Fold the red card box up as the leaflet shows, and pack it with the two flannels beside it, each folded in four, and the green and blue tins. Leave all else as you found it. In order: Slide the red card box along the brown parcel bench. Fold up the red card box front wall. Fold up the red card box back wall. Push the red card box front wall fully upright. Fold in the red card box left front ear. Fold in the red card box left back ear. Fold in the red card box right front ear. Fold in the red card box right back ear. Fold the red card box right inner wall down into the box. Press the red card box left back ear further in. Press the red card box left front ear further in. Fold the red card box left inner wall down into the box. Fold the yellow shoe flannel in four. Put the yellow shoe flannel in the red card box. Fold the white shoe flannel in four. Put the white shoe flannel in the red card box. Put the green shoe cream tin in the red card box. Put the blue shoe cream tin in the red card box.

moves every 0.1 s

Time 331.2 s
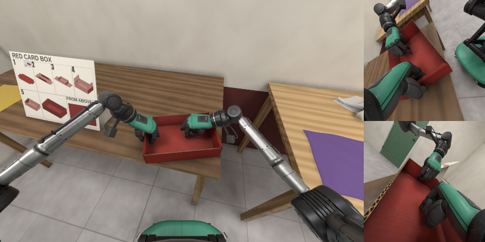C548 R503620338456590504411456506000t521544581i519540621m506544574r490540567l477538559e580592263 L463617329484599499402484490004t516460623i520442623m504441623r488441621l473440609e397575265 E500542

L498508500t500501500i500499500m500499500r500499500l500499500
Ri499501500 L498506500t500501500i500499500r500498500l500498500
L498501500t500501500i500498500m500498500r500497500l500497500
Lt500502500i500498500m500497500r500497500l500497500
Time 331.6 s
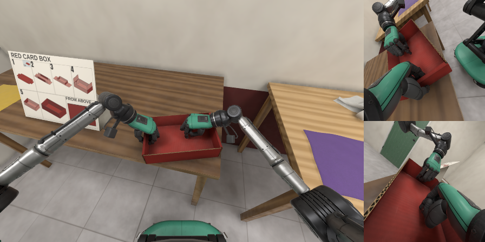C548 R503620338456590503411456506000t521544581i519540621m506544574r490540567l477538559e580592262 L462618328483599498402483490009t515462623i520439624m504439623r488439621l473438609e396575264 E500542

Lt500507500i500494500m500493500r500494500l500493500
Lt500516501i500485501m500487502r500489500l500489500
Lt500515501i500484501m500488502r500489501l500489500
Li501492501m500494502l499492500
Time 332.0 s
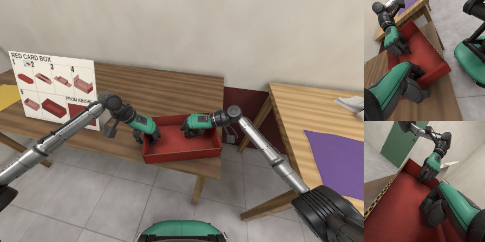C548 R503620338456590503411456506000t521544581i519540621m506544574r490540567l477538559e580592262 L462618328483598498402483490035t515476624i520425625m504426625r488428621l473427609e396575264 E500542

Lt500505500i501500500
Li500503500m500501500
hold
L500498501
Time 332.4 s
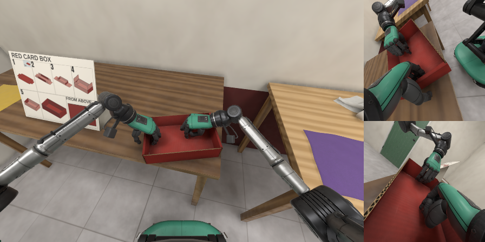C548 R503620338456590503411456506000t521544581i519540621m506544574r490540567l477538559e580592262 L462618328483598498402483490040t515480624i521425625m504426625r488425622l472424609e396575264 E500542

Ri499500500 L499488501500500497500
L499476501500500494500
L500469502500499493500
Ri500499500 L503468503500499492500
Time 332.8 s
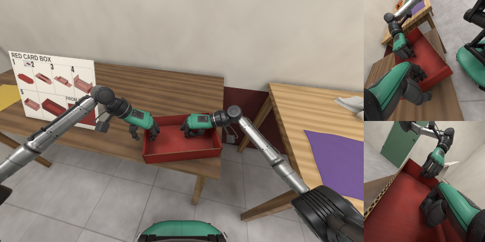C548 R503620338456590503411456506000t521544581i519540621m506544574r490540567l477538559e580592262 L462611328488599498401488490040t515480624i521425625m504426625r488425622l472424609e394573264 E500542

L509472505500500492500
L514478507500500494500
L511488506500500497500
Ri499501500
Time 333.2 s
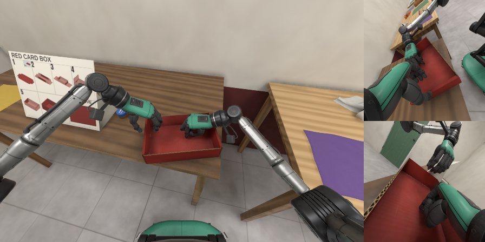C548 R503620338456590503411456506000t521544580i519540621m506544574r490540567l477538559e580592262 L467599330498600499401498489040t515481624i521425625m504426625r488425622l472424609e396572267 E500542

hold
Ri499502500
hold
Ri499501501
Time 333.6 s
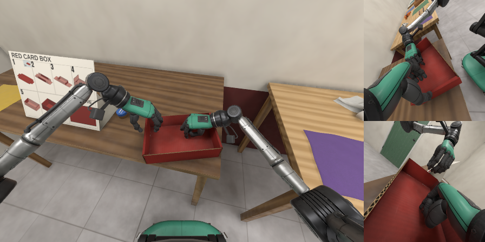C548 R503620338456590503411456506000t521544581i519540621m506544574r490540567l477538559e580592262 L467599330499600499401498489040t515481624i521425625m504426625r488425622l472424609e396573267 E500542

Ri499501501
Ri499500500
hold
hold
L500501501t504498501i501496501m500499501
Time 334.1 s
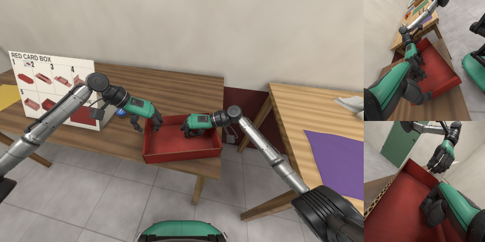C548 R503620338456590503411456506000t521544581i519540621m506544574r490540567l477538559e580592262 L467599330499600499401498489040t515481624i521425625m504426625r488425622l472424609e396573267 E500542

Ri500499500 Lt527485499i502479500m500487503r499495501l500499500
Lt548464487i503458492m500462501r498475501l497491499
Lt547446469i505443475m500444491r497455494l493478494
Lt520438457i504459477m500443479r496445480l490464484
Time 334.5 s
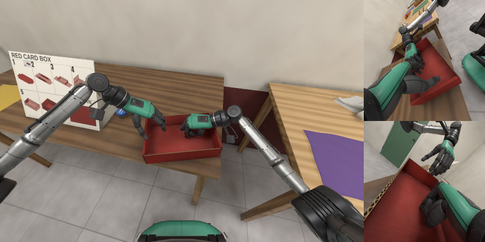C548 R503620338456590503411456506000t521544581i519540621m506544574r490540567l477538559e580592262 L467599330498600499401498489049t564447612i524381617m504387627r486399623l469413608e396573267 E500542

Lt493450462m501467482r497459477l491466480
Lt486471478i501491491m501486490l496481487
Lt493491493i499499499m500498498l499495495
Lt497506506i493521517m499522513r500507506l500500499
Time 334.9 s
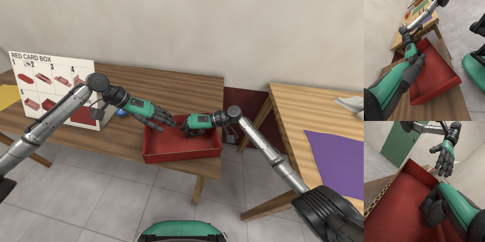C548 R503620338456590503411456506000t521544581i519540621m506544574r490540567l477538559e580592262 L467599330499600499401498489028t560398574i526359599m504353609r483358600l461381590e396573267 E500542

Ri499500500 Lt493522513i490556529m499570514r502547521l502522512
Lt482535512i493581521m501595479r505589501l510561508
Ri499501500 Lt470543501i498565506m503572453r507586462l515575480
Lt473536494i501535497m502530456r506549451l512552458
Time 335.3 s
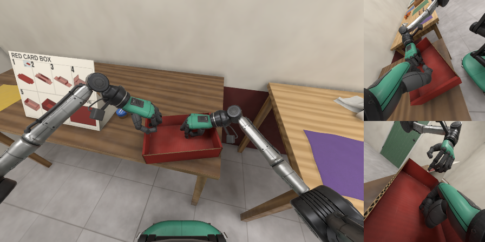C548 R503620338456590503411456506000t521544581i519540621m506544574r490540567l477538559e580592262 L467599330498600499401498489000t541432588i517438628m505451595r488448601l469444596e396573267 E500542

Lt481522493i500510498r502512469l508517464
Li500503499m500501494
Lt496504498i500503499r500500494l501500496
L501506502i500504499
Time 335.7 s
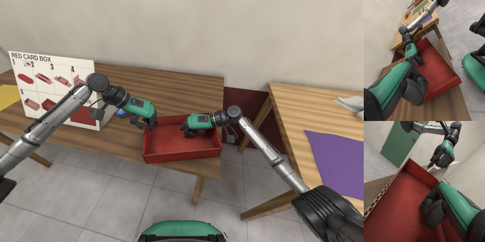C548 R503620338456590503411456506000t521544581i519540621m506544574r490540567l477538559e580592262 L467599330499600499401498489000t522454581i517450625m506457575r490460569l477461560e396573267 E500542

L503515503501500499500i500504499m500500499
Ri500499500 L506521503i500502499
L506522503501500499500
L505518503i500499500
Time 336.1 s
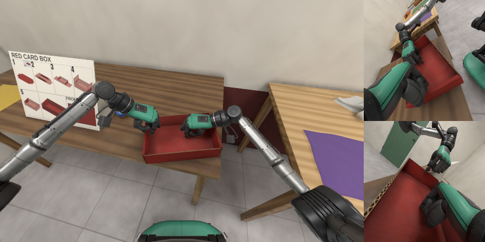C548 R503620338456590503411456506000t521544581i519540621m506544574r490540567l477538559e580592262 L469607331500600500401500489000t521456580i517453624m506457574r490460567l478462560e397575266 E500542

hold
hold
L500500501
hold
L500501501
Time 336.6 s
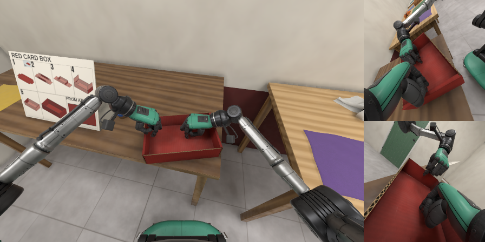C548 R503620338456590503411456506000t521544581i519540621m506544574r490540567l477538559e580592262 L470609331500600500401500489000t521456580i517452624m506457574r490460567l478462560e398576265 E500542

Ri500501500 L500503501
L500504501
L500505501
L500505501
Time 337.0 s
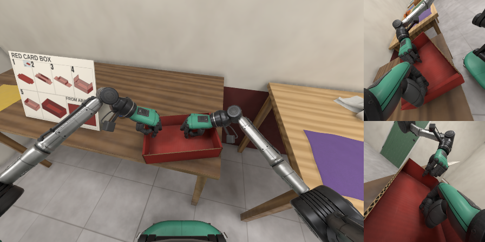C548 R503620338456590503411456506000t521544581i519540621m506544574r490540567l477538559e580592262 L470611331500600500401500489000t521456580i517452624m506457574r490460567l478462560e398576265 E500542

L500506501
Ri500499500 L500506501
L500506501
L499507501
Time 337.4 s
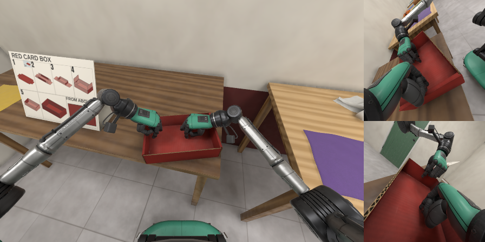C548 R503620338456590503411456506000t521544581i519540621m506544574r490540567l477538559e580592263 L470612331500600501401500489000t521455580i517452624m506457574r490460567l478462560e398577265 E500542

Ri500498499 L498508501
Lt499502501
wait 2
L498506501
Lt499503501
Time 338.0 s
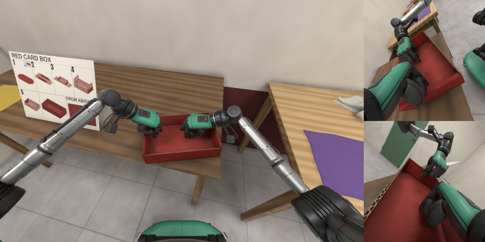C548 R503620338456590503411455506000t521544581i519540621m506544574r490540567l477538559e579592263 L470612331499600501401499489000t521455580i517452624m506457574r490460567l478462560e398577265 E500542

hold
L497506501t500503502
hold
L496508501t500503502
L496509501
L496510501
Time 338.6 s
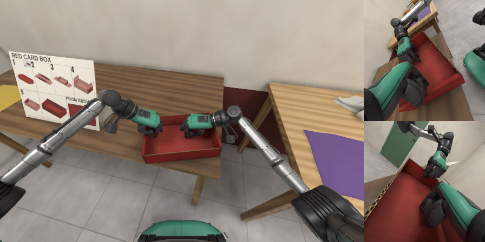C548 R503620338456590503411455506000t521544581i519541621m506544574r490540567l477538559e579592263 L470613331499600501401499489000t521455580i517452624m506457574r490460567l478462560e398577265 E500542

L496511501t500504502
L495512501
L495514501
L495515500
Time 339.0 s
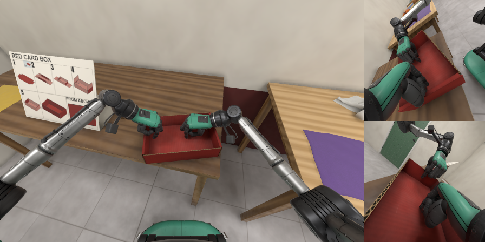C548 R503620338455589503411455506000t521544581i518541621m506544574r490540567l477538559e579592263 L470613332499600501401499489000t521455580i517452624m506457574r490460567l478462560e398577266 E500542

L494515500
Ri501495498 L493514501
Lt499504502
Ri502492496
